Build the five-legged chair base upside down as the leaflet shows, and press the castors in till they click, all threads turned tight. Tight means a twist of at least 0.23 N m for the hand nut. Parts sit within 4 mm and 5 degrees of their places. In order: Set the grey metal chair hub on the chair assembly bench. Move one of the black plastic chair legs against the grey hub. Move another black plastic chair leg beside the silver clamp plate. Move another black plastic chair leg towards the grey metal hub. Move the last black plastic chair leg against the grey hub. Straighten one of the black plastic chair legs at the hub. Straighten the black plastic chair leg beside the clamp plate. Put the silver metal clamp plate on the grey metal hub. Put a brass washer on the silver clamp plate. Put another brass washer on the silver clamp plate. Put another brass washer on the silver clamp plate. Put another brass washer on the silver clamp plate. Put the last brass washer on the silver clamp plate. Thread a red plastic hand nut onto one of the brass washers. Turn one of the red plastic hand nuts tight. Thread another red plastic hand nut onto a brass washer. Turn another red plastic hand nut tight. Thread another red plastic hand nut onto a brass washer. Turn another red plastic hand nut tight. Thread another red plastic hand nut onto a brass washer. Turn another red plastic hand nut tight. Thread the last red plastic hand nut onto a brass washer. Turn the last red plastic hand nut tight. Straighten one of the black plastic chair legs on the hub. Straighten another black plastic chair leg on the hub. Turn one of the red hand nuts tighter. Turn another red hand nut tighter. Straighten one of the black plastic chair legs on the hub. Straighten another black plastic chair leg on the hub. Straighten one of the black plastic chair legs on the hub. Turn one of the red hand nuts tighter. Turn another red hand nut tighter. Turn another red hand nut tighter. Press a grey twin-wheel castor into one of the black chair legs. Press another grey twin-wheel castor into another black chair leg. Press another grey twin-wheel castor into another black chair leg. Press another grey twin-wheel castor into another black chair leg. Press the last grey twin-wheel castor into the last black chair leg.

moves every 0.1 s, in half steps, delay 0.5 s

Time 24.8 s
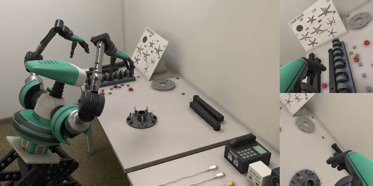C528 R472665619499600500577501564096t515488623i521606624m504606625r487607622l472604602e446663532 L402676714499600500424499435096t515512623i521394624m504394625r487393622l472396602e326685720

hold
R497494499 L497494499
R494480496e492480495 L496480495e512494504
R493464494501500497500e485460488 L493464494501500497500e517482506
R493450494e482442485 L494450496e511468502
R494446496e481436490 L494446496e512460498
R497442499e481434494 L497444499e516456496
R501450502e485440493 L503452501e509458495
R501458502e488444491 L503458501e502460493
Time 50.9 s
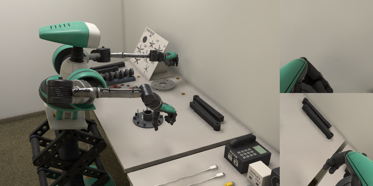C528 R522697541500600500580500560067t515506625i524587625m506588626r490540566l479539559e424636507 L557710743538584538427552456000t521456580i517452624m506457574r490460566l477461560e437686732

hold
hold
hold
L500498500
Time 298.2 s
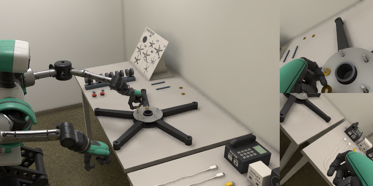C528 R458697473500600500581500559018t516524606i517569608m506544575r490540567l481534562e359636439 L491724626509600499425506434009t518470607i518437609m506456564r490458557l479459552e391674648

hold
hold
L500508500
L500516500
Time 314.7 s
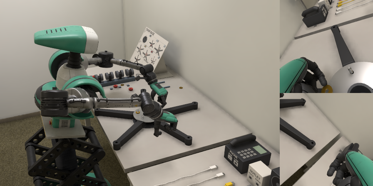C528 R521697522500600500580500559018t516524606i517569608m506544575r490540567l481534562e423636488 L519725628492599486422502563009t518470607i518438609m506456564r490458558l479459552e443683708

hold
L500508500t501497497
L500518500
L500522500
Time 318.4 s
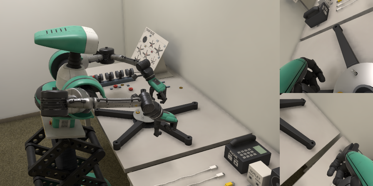C528 R521697522500600500580500559018t516524606i517569608m506544575r490540567l481534562e423636488 L518718628500600500422500562020t517478606i517429607m506457575r490460566l478461560e445677708

hold
hold
hold
hold
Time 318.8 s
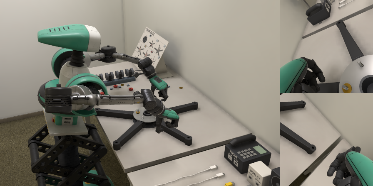C528 R524697530500600500580500559018t516524606i517569608m506544575r490540567l481534562e425637494 L521718636500600500422500562020t517478606i517429607m506457575r490460566l478461560e447677714

hold
hold
hold
L499498498
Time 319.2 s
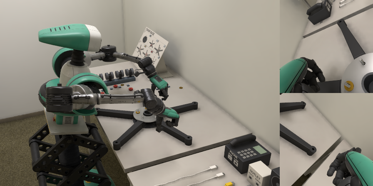C528 R524697530500600501581500559018t516524606i517569608m506544575r490540567l481534562e426636497 L521717636500600501422500562020t517478606i517429607m506457575r490460566l478461560e448677716

hold
hold
L508502516500494500500
L518504538500486500500
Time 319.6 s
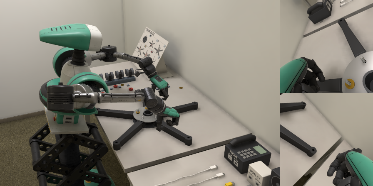C528 R525696531500600500580500559018t516524606i517569608m506544575r490540567l481534562e426637497 L521718638500600500422500562020t517478606i517429607m506457575r490460566l478461560e448677717

L532508565500476500500
L542512585500470500500
L548514595500466500500
L549512597500464500500
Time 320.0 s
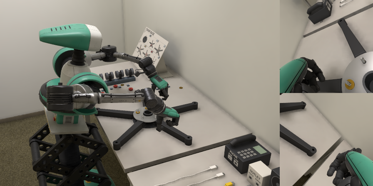C528 R525697531500600500580500559018t516524606i517569608m506544575r490540567l481534562e426636497 L521718637500600500422500562020t517478606i517429607m506457575r490460566l478461560e448677717

L549512597500464500500e490496508
L548514595500464500500e495494504
L550514597501464497500
L549514597501464497500
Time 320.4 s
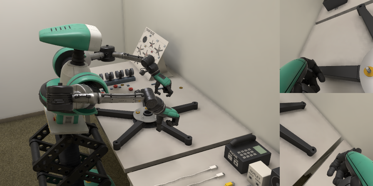C528 R524697531500600500580500559018t516524606i517569608m506544575r490540567l481534562e426636497 L529720652500600500412500547020t517478606i517429607m506457575r490460566l478461560e445677719

L549512597502464499500
L548512595502464499500
L550512595502464499500
L548514595500464500500
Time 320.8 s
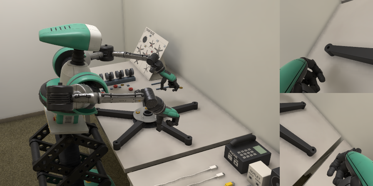C528 R524696531500600500580500559018t516524606i517569608m506544575r490540567l481534562e426636497 L540723672499600499402499522020t517478606i517429607m506457575r490460566l478461560e443677721

L547514593499466498500
L546514590501466497500e536494465
L538510574504472499500
L529504555504478499500
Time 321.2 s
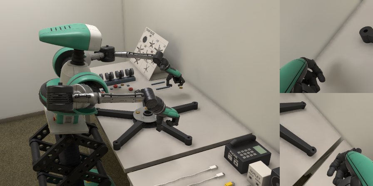C528 R524697531500600500580500559018t516524606i517569608m506544575r490540567l481534562e426636497 L550726693500600500400500496020t517478606i517429607m506457575r490460566l478461560e445678719

L518502532502488499500
hold
hold
hold
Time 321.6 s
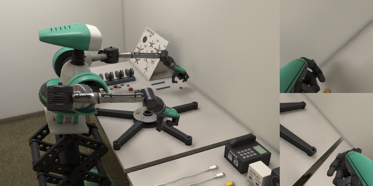C528 R524697531500600500580500559018t516524606i517569608m506544575r490540567l481534562e426636497 L559729710500600499403499474020t517478606i517429607m506457575r490460566l478461560e451678713

hold
hold
hold
L500498500
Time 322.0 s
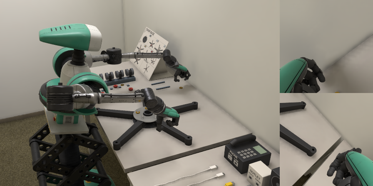C528 R524697531500600500580500559018t516524606i517569608m506544575r490540567l481534562e426636497 L564729718500600500407499464020t517478606i517429607m506457575r490460566l478461560e456677707

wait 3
L498520501499498498500
L495540504
L493552505
L496548506
L497536503
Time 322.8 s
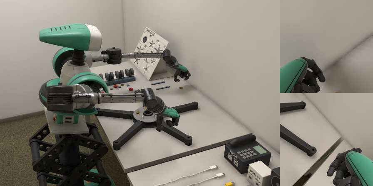C528 R524697531500600500580500559018t516524606i517569608m506544575r490540567l481534562e426636497 L564729718500600500407500464020t517478606i517429607m506457575r490460566l478461560e456677707

L498524501
L500514500
L500512500
hold
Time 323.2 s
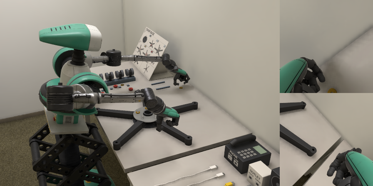C528 R524697531500600500580500559018t516524606i517569608m506544575r490540567l481534562e426636497 L563736718500600500407500463020t517478606i517429607m506457575r490460566l478461560e455681708

L499502498
hold
hold
L500500500t500498500i500502500
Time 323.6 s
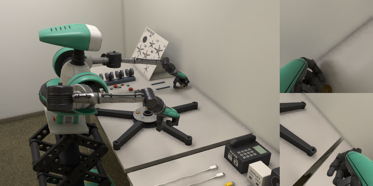C528 R524697531500600500580500559018t516524606i517569608m506544575r490540567l481534562e426636497 L563742719501600500407500463020t517478606i517429607m506457575r490460566l478461560e455683707

Lt500496500i500505500
hold
Lt500497500i500505500
Lt500498500i500505500
Lt500498500
Lt500497500i500505500
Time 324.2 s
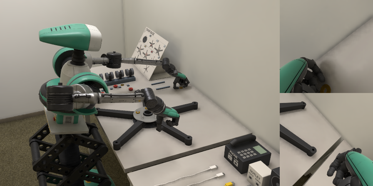C528 R524697531500600500580500559018t516524606i517569608m506544575r490540567l481534562e426636497 L563743719501600500407501463020t517477606i517429607m506457575r490460566l478461560e455684706

Lt500497500i500505500
Lt500499500i500500501
Lt501498499i501502499m500500499r500500499l501500499
Lt501497498i501503498m500500497r500500497l501500497
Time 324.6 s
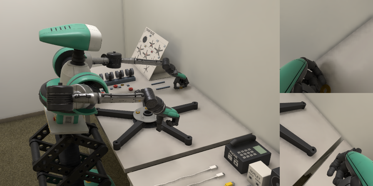C528 R524697531500600500580500559018t516524606i517569608m506544575r490540567l481534562e426636497 L563743719501600500407500463012t517473606i518435607m506457575r490460566l478461560e456684706

hold
Lt500496498i500505498m500500497r500500497l501500497
Lm500500497r500500497
Lm500500497r500500497l501499498
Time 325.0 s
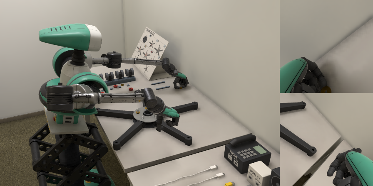C528 R524697531500600500580500559018t516524606i517569608m506544575r490540567l481534562e426636497 L563743719501600500407501463009t517472607i518438608m506457575r490460566l478461560e456684706

hold
Lm500500497r500499497l500499498
hold
hold
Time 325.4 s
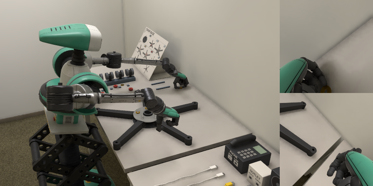C528 R524697531500600500580500559018t516524606i517569608m506544575r490540567l481534562e426636497 L563743719501600500407501463009t518471606i518437608m506456571r490460563l479461556e456684706

Lm500499498r500499498l500499499
L500500500
L500492500
L500480500
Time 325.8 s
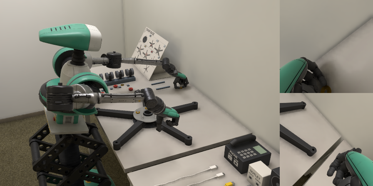C528 R524697531500600500580500559018t516524606i517569608m506544575r490540567l481534562e426636497 L563743719501600500407501463009t518470607i518437608m507456567r490459560l479460554e456684706

L500464500
L500450500
L500438500
L501436502e499466509
L500446500
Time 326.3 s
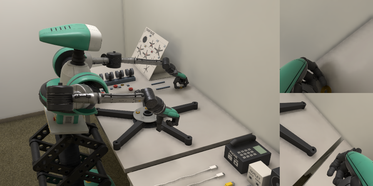C528 R525697531500600500580500559018t516524606i517569608m506544575r490540567l481534562e426636497 L563742719501600500407500463009t518470607i518437608m507455565r490458557l479459552e455684706

L500460500
L498478501
hold
hold
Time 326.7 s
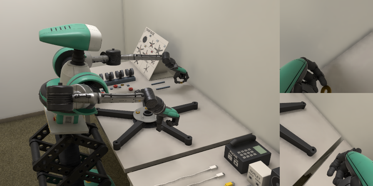C528 R524697531500600500580500559018t516524606i517569608m506544575r490540567l481534562e426636497 L563731719501600500407501463009t518470607i518437608m507455565r490458557l479459552e455680708

hold
B498498500
B492493500
B482486500
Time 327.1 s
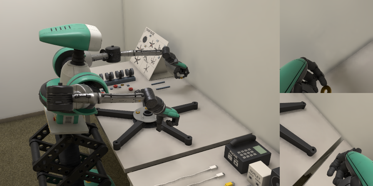C528 R524697531500600500580500559018t516524606i517569608m506544575r490540567l481534562e426636497 L563724719501600500407501463009t518470607i518437608m507455565r490458557l479459552e455675710

B474480500
B467475500
B463471500
B461469500
B462470500
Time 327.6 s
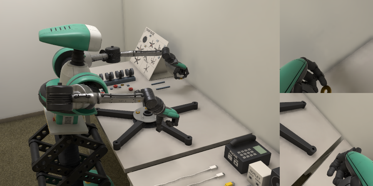C528 R524697529500600500580500559018t516524606i517569608m506544575r490540567l481534562e425636495 L562725717500600499407500463009t518470607i518437608m507455565r490458557l479459552e454675708

B465473500
B470477500
B478483499
B487490499
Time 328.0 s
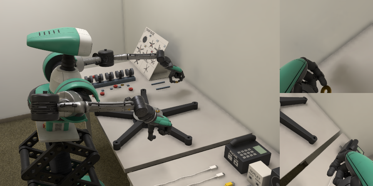C528 R514696513500600500580500559018t516524606i517569608m506544575r490540567l481534562e417636481 L552724701501600500407500463009t518470607i518437608m507455565r490458557l479459552e445675694

hold
hold
hold
hold
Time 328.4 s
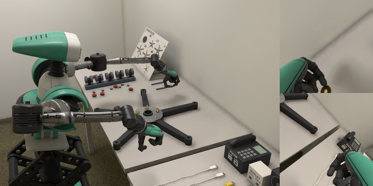C528 R505697497500600501581499559018t516524606i517569608m506544575r490540567l481534562e407636465 L543724685501600500407501463009t518470607i518437608m507455565r490458557l479459552e436675678

Lt499497498i501506497r500499500
hold
hold
hold
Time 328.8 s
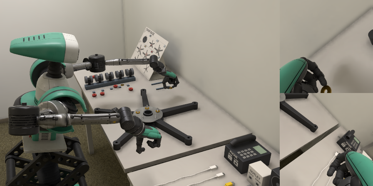C528 R504697495500600500581500559018t516524606i517569608m506544575r490540567l481534562e405636461 L542724683501600500407500464009t518470607i518437608m507455565r490458557l479459552e434675674

L500500500
hold
L499496498
L497476491500498500500
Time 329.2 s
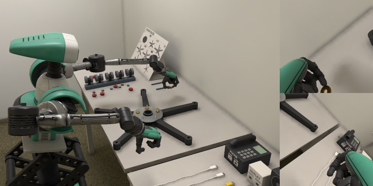C528 R503697495500600500581500559018t516524606i517569608m506544575r490540567l481534562e405636461 L542724683501600500407501464009t517470607i518437608m507455565r490458558l479459552e434675674

L490452478500494500500
L479448448499484498500
L470462417499476498500
L463482399499472498500
L460494391497472499500e502490499
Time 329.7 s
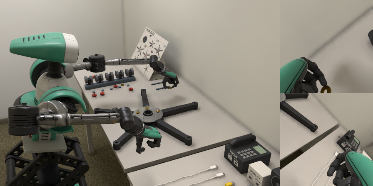C528 R504697495500600500581500559018t516524606i517569608m506544575r490540567l481534562e405636461 L542724683501600500407500464009t517470607i518437608m507455565r490458558l479459552e434675674

L459500389498470501500
L459500389500470500500
L459500387500470500500
L457500388498468501500
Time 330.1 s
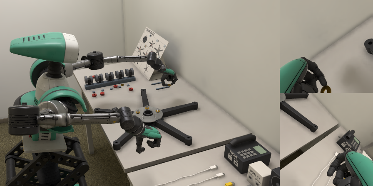C528 R504696495500600500581500559018t516524606i517569608m506544575r490540567l481534562e405636461 L538715673502600500411502454009t517470607i518437608m507455565r490458558l479459552e431672678

L457502388498468501500e536498448
L457504388500470500500e537498439
L460510391500472500500e537504433
L462520401500474500500
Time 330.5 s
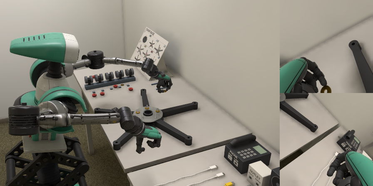C528 R504697495500600500581500559018t516524606i517569608m506544575r490540567l481534562e405637461 L529715650503600500423503436009t517470607i518437608m507455565r490458558l479459552e433671676

L471534427500480500500
L485538459500488500500
L494530483
hold
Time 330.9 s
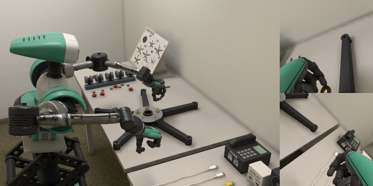C528 R504697495500600500581500559018t516524606i517569608m506544575r490540567l481534562e405636461 L520715628505600501439503421009t517470607i518437608m507455565r490458558l479459552e440671666

hold
hold
L501512502497500499500
L503526503494500496500
